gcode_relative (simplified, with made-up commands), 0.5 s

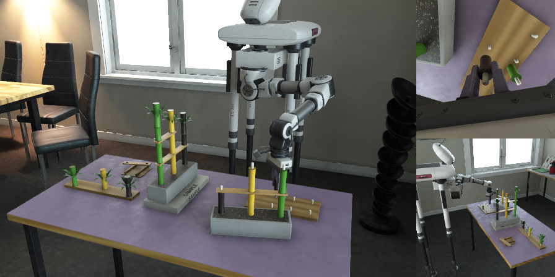R 684 266 116, 0 0 -100, -70 -71 0, 22. Base. Camera 1891 588 761, -84 -43 -35, -45 89 -1

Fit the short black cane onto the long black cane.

G91 G1 X77.0 Y-57.2 Z74.9 A0.0 B0.0 C0.0 S0.3
